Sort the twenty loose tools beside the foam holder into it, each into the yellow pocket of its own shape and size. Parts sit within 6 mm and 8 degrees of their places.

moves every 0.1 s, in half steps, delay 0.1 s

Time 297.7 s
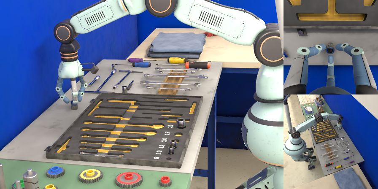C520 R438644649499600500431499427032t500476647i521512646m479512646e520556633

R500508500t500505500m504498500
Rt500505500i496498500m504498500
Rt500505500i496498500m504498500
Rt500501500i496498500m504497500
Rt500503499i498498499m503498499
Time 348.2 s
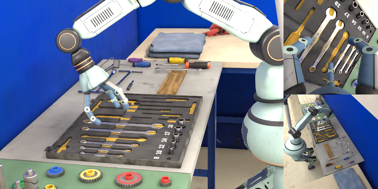C520 R478632595546588489483496401101t500437647i549528647m451528647e526542610

R510502631530550511500t500508500i490494499m510494499
R510502629527550511500t500508499i490494494m510494494
R511504630525550512500t500509499i489494490m511494490
R511504633523552513500t500509500i489494487m511494487
R510502631521552513500t500512495i490494491m510495491
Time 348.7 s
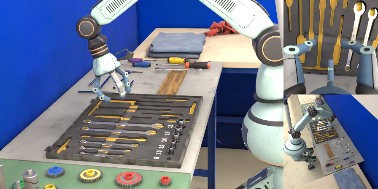C520 R480633631531595492438514422067t500450646i532519640m468518640e534531625

R510502631519552514500t500512492i491495495m509495495
R510504629519552514500t500512488i492495498m508495498
R511504630516554513500t500512490i495497499m505497499
R511506630515554514500t500510494i497498500m503498500
R510506631513554515500t500508497
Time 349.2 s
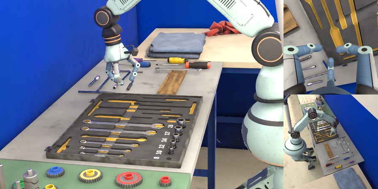C520 R483635671514599496405512471036t500471633i521512633m479512633e542528642

R510508629512554514500t500505499
R509516617509550513500t500505500i499500500
R508524601507544514500t500495501i497498498m503498498
R506526566505532511500t500502500i499500500m501500500
R503528537503520505500
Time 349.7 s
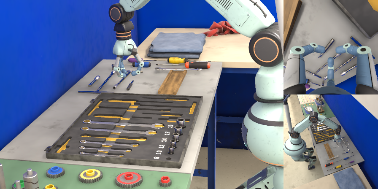C520 R485639698502600499401502512031t500474633i519511632m481511632e543531653

R499518513502510503500i501501501
R499506503m499500500
hold
hold
hold
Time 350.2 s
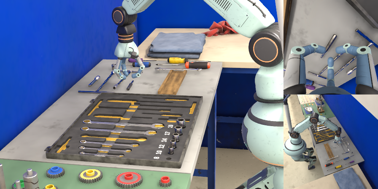C520 R485642701499600500402499518029t500477633i519511633m480511633e543533656

R499512498
R501524497
R501534497
R502536499
R500532500
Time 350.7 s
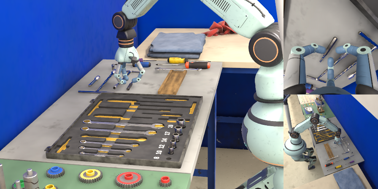C520 R485647701500600500402499518029t500477633i519511633m480511632e542535656

R500522500t500505500i496497500m504498500
R500512500
R500506500i495497500m504498500
Rt500504500i495497500m504498500
Ri495498500m504498500
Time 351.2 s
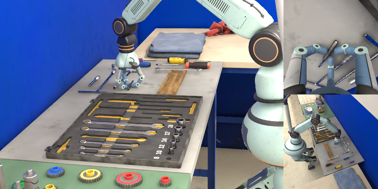C520 R485652701499600500402499518020t500482633i515509633m484509633e540538657

Rt500499500i498499500m504498500
Ri500500499m504497500
Rm505497499
Rm505497500
Ri501500500m505497500
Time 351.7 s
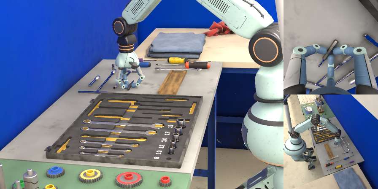C520 R485652701499600500402499518016t500481633i513508632m489507633e540538657

Rt500501500i500499500m500499500
Rt500504498i497498498m502498497
Rt500506497i494496496m504497495
R500498500t500506496i493496495m506495494
R500486500i495497497m505495495
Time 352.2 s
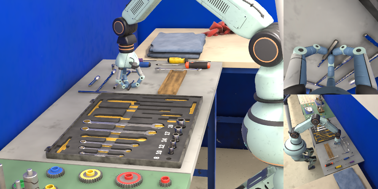C520 R485652701499600500402499518011t500482632i511507631m492506632e540538657

R499470496t500506498i496496498m505495496
R494454480t500506498
R485442457i498496499
R474454423
R463470397
